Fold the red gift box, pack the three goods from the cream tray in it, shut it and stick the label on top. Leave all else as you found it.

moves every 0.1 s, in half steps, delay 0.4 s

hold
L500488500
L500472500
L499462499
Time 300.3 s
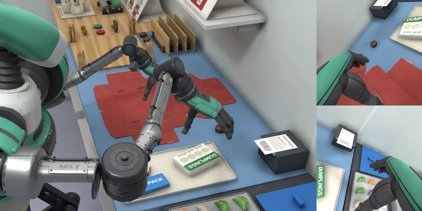C532 R531688517499600499600501498096t515488623i521606624m504606625r487607622l472604602e481656437 L501714604500600499400500502096t515512623i521394624m504394625r487393622l472396602e403704600

L499458499
L500468500
L500486500
hold
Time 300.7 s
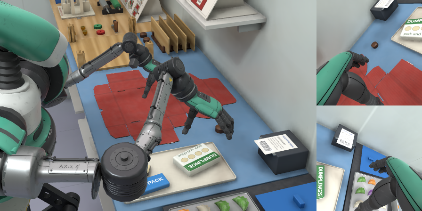C532 R532688517499600499600501498096t515488623i521606624m504606625r487607622l472604602e481656437 L501710604500600499400500502096t515512623i521394624m504394625r487393622l472396602e404704601

hold
hold
B499502501
B497506502
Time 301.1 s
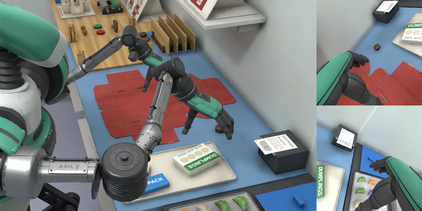C532 R532688517499600499600501498096t515488623i521606624m504606625r487607622l472604602e481656437 L501705604500600499400500502096t515512623i521394624m504394625r487393622l472396602e407702604

R499498501 B495511504
B494515506
B492519508
B490523509
B488526510
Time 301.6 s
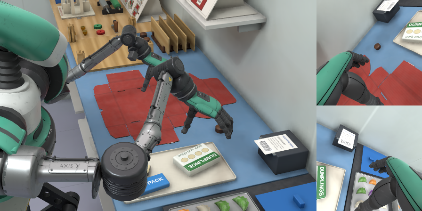C532 R531688519499600500600501498096t515488623i521606624m504606625r487607622l472604602e481656439 L500705606499600500400499502096t515512623i521394624m504394625r487393622l472396602e406702605

B487529512
B486532513
B485535514
B483538515
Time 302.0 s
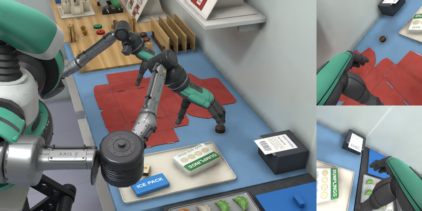C532 R527688531499600500600501501096t515488623i521606624m504606625r487607622l472604602e479656449 L493705617499600499400499499096t515512623i521394624m504394625r487393622l472396602e400702613

B482541517
B481542517
B480544518
B479545518
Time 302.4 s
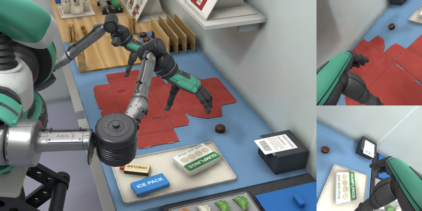C532 R519688551499600500600501505096t515488623i521606624m504606625r487607622l472604602e475656466 L482705636500600499400500495096t515512623i521394624m504394625r487393622l472396602e390702627

B479546518
B479546518
B479547519
B479547519
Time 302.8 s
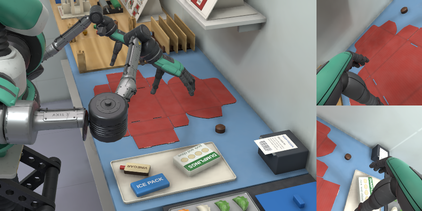C532 R507688576499600499599501510096t515488623i521606624m504606625r487607622l472604602e468656488 L466705659500600499401500490096t515512623i521394624m504394625r487393622l472396602e375702645

B480546519
B480545518
B480543518
B481542517
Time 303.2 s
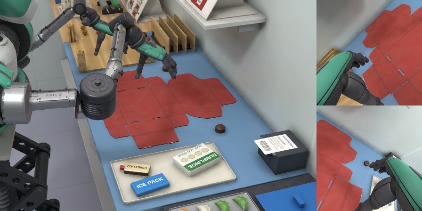C532 R493688603499600499599501516096t515488623i521606624m504606625r487607622l472604602e460656513 L448705683500600499401500484096t515512623i521394624m504394625r487393622l472396602e358702664

B483540516
B484537515
B484534514
B485532513
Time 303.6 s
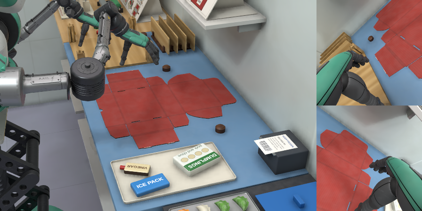C532 R479688628499600499598501521096t515488623i521606624m504606625r487607622l472604602e450656536 L429705705500600499402500479096t515512623i521394624m504394625r487393622l472396602e340702681

B487529511
B489525510
B491522509
B493518507
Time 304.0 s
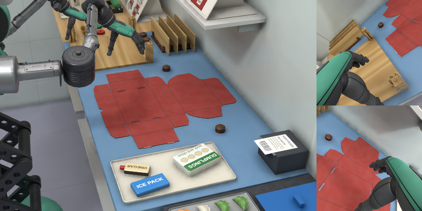C532 R466688648499600499597501525096t515488623i521606624m504606625r487607622l472604602e441656555 L412705723500600499403500474096t515512623i521394624m504394625r487393622l472396602e324702695

B494514505
B496509504
B497505503
hold
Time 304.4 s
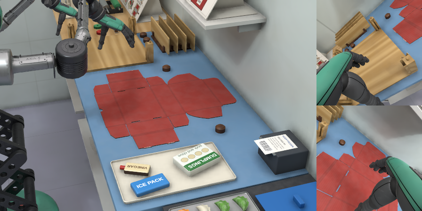C532 R457688660500600499596501528096t515488623i521606624m504606625r487607622l472604602e434656568 L401705734500600499404500472096t515512623i521394624m504394625r487393622l472396602e313702704

hold
hold
hold
hold
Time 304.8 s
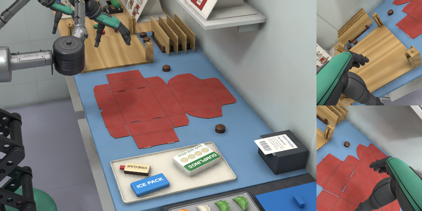C532 R453688664500600499596501529096t515488623i521606624m504606625r487607622l472604602e431656573 L397705737500600499404500471096t515512623i521394624m504394625r487393622l472396602e308702707

hold
Li499500500m500504500
Li498500500m500524497r500516501l500505502
Li496500500m501551480r500543492l502529507
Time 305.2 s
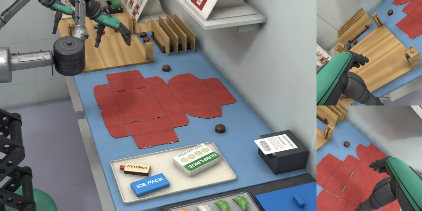C532 R454688664500600499596501529096t515488623i521606624m504606625r487607622l472604602e431656573 L397705737500600499404500471096t515512623i521394624m504394625r487393622l472396602e308702707

Li495500500m502555456r502563465l506558492
Lm502535456r503549448l507559464
Lm501513472r502523457l505534455
Lr501504479l501508465
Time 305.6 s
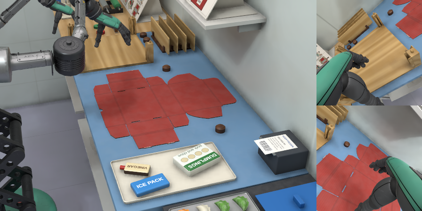C532 R454688664500600499596501529096t515488623i521606624m504606625r487607622l472604602e431656573 L397705737500600499404500471096t515512623i520394624m504409624r487402622l472399604e308702707

Lm500501495l500500488
Lr500500498l501500498
Ri499500500m500496500 Lr500499496l501500497
Ri497500500m500476497r500484501l500495502 Ll500499497
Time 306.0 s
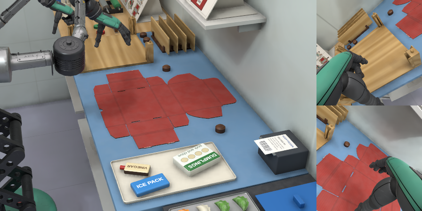C532 R454688664500600499596501529096t515488623i521606624m504606625r487607622l472604602e431656573 L397705737500600499404500471071t515512623i515396624m506456579r490460572l479462569e308702707

Ri496500500m501449480r500456492l502471507 Lr500500498l500500498
Ri495500500m502444456r502438465l506442491
Rm502465456r503451448l507441464
Rm501487472r503477457l505466455
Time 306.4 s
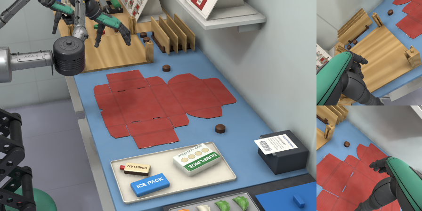C532 R454688664500600499596501529096t515488623i521606624m504604625r487606622l472604602e431656573 L397705737500600499404500471071t515512623i515396624m506456575r490460568l479461561e308702707

Rr501496479l501492467
Rm500499495l500501486
Rr500501495l500500494
hold
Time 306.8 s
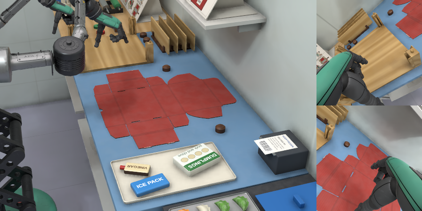C532 R454688664500600499596501529072t515488623i515605624m506545582r490541581l479540584e431656573 L397705737500600499404500471071t515512623i515396624m506456575r490460567l479461560e308702707

Rr500500498
Rr500500499
hold
hold
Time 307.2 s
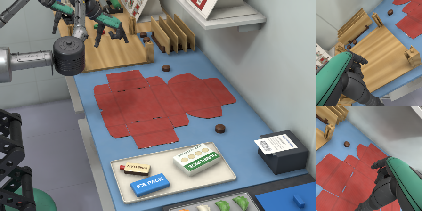C532 R454688664500600499596501529072t515488623i515605624m506544575r490540568l478539560e431656573 L397705737500600499404500471071t515512623i515396624m506456575r490460567l479461560e308702707

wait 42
R503500497i500498501 L503500497i500501500
R513510482t500506502i500488502 L521506490t500494501i500506501
R527520465t500511501i500483499 L543512481t500489502i500511501
R543532447500500503500t500511501i500486497 L565520470500500503500t500488501i500509500
R555538436t500511500i500490490 L583526462t500489499
R559542429499500504500t500509496i501490484 L591526459499500504500t500490493i500507491
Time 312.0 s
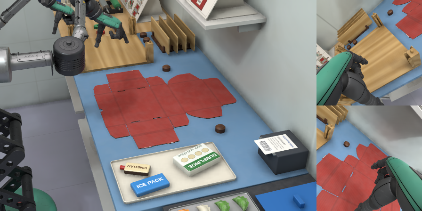C532 R454688664500600499596501529071t515488623i515604624m506544575r490540566l478539559e431656573 L398705737500600499404500470070t515512623i515399625m506456574r490460567l479461560e308702707

R559542429499500504500t500511490i501489487e504516435 L591526459t500489487i500509486
R558542430499500504500t500512483i501491492e501512438 L590526460500500503500t500489484i500510483e579502507
R556540429499500504500t500509486i500497498 L591528459500500503500t501490488i501509489
R558542427t501510491i500497499 L593528457497500503500t500497497i500501499r500500499l500500499
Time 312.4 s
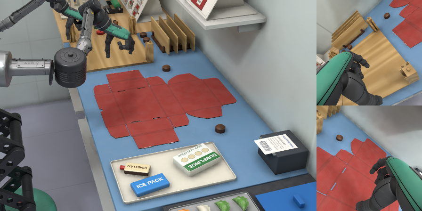C532 R464695652498600499596502529048t515501624i515584619m506544575r490540566l478539559e433661562 L413710730498600499404497471050t515498624i515410626m506456574r490460567l479461560e315699712

R559540429500500503500t500502501i501495498m500500499 L593526457499500501500t500493499i501505500m500501498r500499498l500500498
R558542430t500500499i500498500m500499500 L593526457500500500500t500498499i500502499m500501500r500499500l500500499
R558542430499502501500t500502499 L593528457500500500500i500501497
R556542429499502501500t500506496i500497499m500500499r500500499l501500499e492506463 L593528457t500500498i500501498m500500501r500500501l500500501
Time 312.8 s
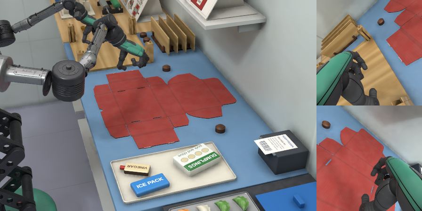C532 R476704636495600498595506529029t516515608i516574608m506544575r490540566l478539559e434664549 L432716721494600498405493471029t516484608i516424608m506456574r490460567l479461560e332698714

R556540429500500503500t500499499i500501500m500501500r499500500l501500500 L591528459500500500500t500499499i500503499
R556542429t500500499i500501500 L591528459t500494498i501509498m500500498r500500498l500499499
R558544430t501500501m500500501r500500501 L590532457t501500500i500501500m500499500r500501500l501500500
R558542430 L583546462t501496499i501503499m500500499r500500499l501500499
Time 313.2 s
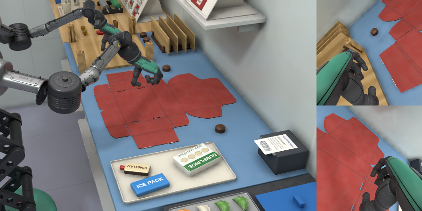C532 R489714621493600498595508529024t516519607i517572608m506543574r490540566l478539559e432668539 L452722712492600498405491471025t516481607i516425608m506457574r490459566l479461559e351700709

R556544431t500501500 L570560471t500501501i499496501m500500501r500500501l500500501
R550558443 L545564484
R542570457 L521556493l500500501
R526566475e501516516 L506534497t500501500
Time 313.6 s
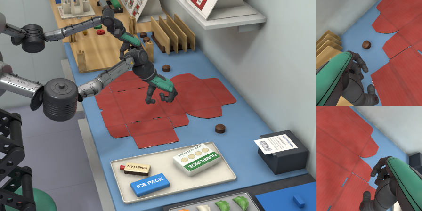C532 R501723605491600498595509529023t517521606i517572607m506544574r490540566l479539559e430670532 L472729704491600498405491471020t516478606i517430607m506456574r490460566l479461559e368698699

R513554490 L501512499
R506530500
hold
hold
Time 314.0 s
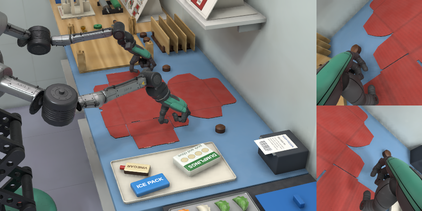C532 R512737594491600498595509529022t516521606i517572607m506544575r490540566l479539559e429674532 L480742701491600498405491471021t516478607i517427608m506457574r490460566l479461560e376696692

hold
hold
hold
R499502499 L500502500
R499504499 L497504500
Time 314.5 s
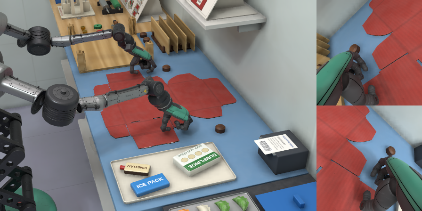C532 R513742593492600498595509529022t516521606i517572607m506544575r490540566l479539559e429676534 L480742701492600498405491471022t516479606i517427608m506457574r490460566l479461560e376697691

R496506499 L496506499
R493506498 L493506498
R492506497 L493504498
R492504497 L492504497
R493506498 L492506497
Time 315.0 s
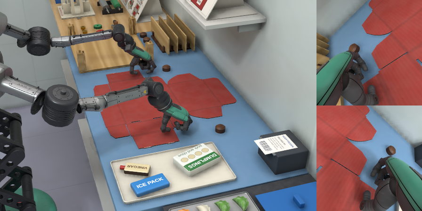C532 R513743593492600498595509529022t516521606i517572607m506544575r490540566l479539559e429676534 L480743701492600498405491471022t516479606i517427608m506457574r490460566l479461560e376697691

R493506498 L492506497
R490508498 L492508500
R489508497 L490508498499500501500
R485506496 L486508497i500500501
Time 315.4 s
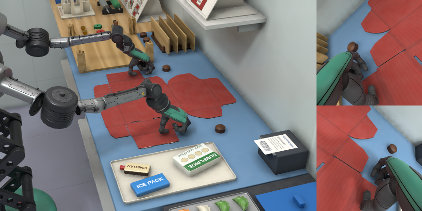C532 R511744593492600498595508529022t516521606i517572607m506544575r490540566l479539559e428677533 L478744700492600498405492471022t516479606i517427607m506457574r490460566l479461560e374699692

R479508493i499500501 L479508495
R470508493i500501502 L468508492
R462506490 L459506492i500500502
R458506491 L456506492
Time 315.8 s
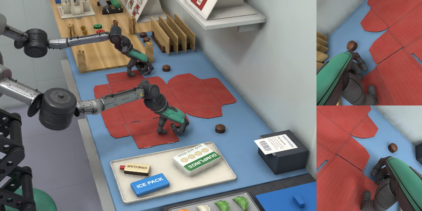C532 R509745593492600498595508529022t516521606i517572607m506544575r490540566l479539559e427677531 L477745700492600497405492471022t516478606i517427607m506457574r490460566l479461560e373700692

R458506491 L458506491t500501500
R458506491i499500502 L458506491
R459506490 L458506491
R458506488 L458506491
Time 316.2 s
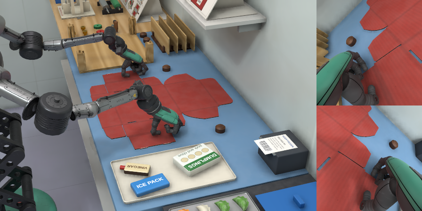C532 R503744591493600498595507529022t516521606i517573607m506544575r490540566l479539559e425677525 L470745698493600498405492471022t516478606i517427607m506457574r490460566l479461560e367703694

R459506490 L459506492
R465506492i500499501 L466506494i499500501
R472506494 L475506494
L485506496
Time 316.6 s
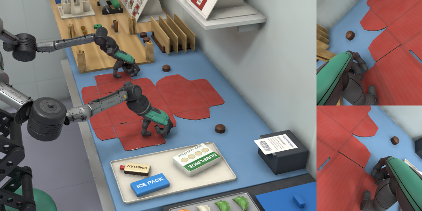C532 R494744589493600498595507529022t516521606i516573608m506544575r490540566l479539559e422677519 L461744696493600498405492471022t516479606i517427607m506457574r490460566l479461560e359707697

R494506497
hold
hold
R497494500499492501500t500495501i499505500 L499498499500500500500
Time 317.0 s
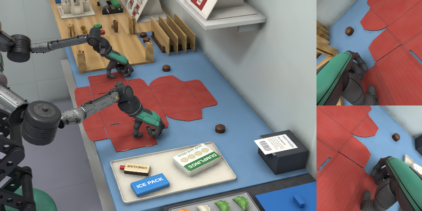C532 R488744588493600498595508529022t516521606i516573608m506544575r490540566l479539559e419677514 L455744695493600497405492471023t516479606i517427608m506457574r490460566l479461560e353708698

R497482500499484501500t499489508i498513508 L499488499501500499500
R499474504500478500500t499486514i498519516 L496474496503500494500
R496476507501474499500t499484516i500515515 L493464493503500489500
R494478508501474499500t501482511i501515508 L489464486504500485500i500500499
R496480510503474500500t500482504i502511502 L486468480506500480500
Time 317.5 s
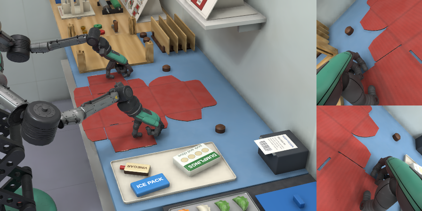C532 R487744588492600498595508531023t516520606i516573608m506544575r490540566l479539559e419677513 L455744695493600497405492471023t516479606i516427608m506457574r490460566l479461560e352709699

R496482513503470500500t500487499i500509499 L483476474507500479500
R493486513501466499500t499493498i500505498 L479484470507500479500
R490488515501464499500 L476488467506500477500
R490488515501464499500 L476492467506500477500
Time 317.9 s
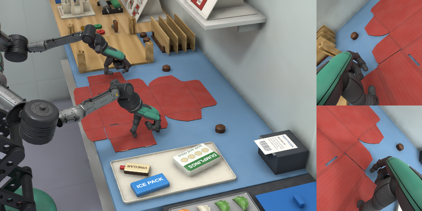C532 R487739589493600497588508548054t515501624i515595625m506544575r490540566l479539559e419674511 L454738693500600500404500471023t516479606i516427608m506457574r490460566l479461560e348709700

R491490517503466500500 L476494467506500480500
R493494515501470501500 L476496467506500483500
R491496514500474500500 L478496466504500485500
R490496515501474499500e507496507 L478498466504500485500
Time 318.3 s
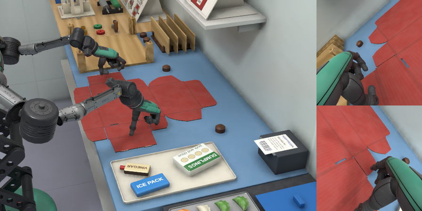C532 R485736592495600497573506568070t515488623i515602625m506544575r490540566l479539559e419673511 L450733687517598505406518471023t516479606i517427608m506457574r490460566l479461560e339712699

R491496514501474499500 L478498466504500487500
R491496514501474499500 L479498467503500492500
R488496520503470500500 L479498467502500493500
R487498524503468500500 L478500469502500493500
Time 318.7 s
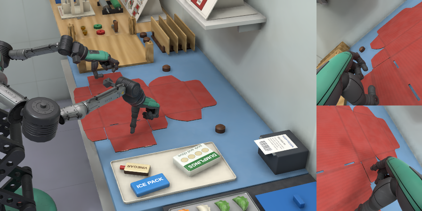C532 R483734595495600497556505583070t515488623i515601625m506544575r490540566l479539559e420673512 L446732680530595510409532472023t516479606i517427608m506457574r490460566l479461560e330715696

R485498525501466499500 L478498469
R485496525501466499500 L479498467500500497500
R487496524500470500500 L481500469501500499500
R487496524500474500500 L481498469501500499500
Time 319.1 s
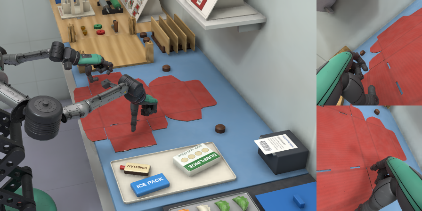C532 R482733599497600497537504593070t515488623i515601625m506544575r490540566l479539559e421674515 L441732673538592512412540473023t516479606i517427608m506457574r490460566l479461560e324717692

R487496524501476499500 L479500467e487502490
R485496525503476500500 L479500467
R480494536501474501500 L478500469
R475492546500472500500 L479502470
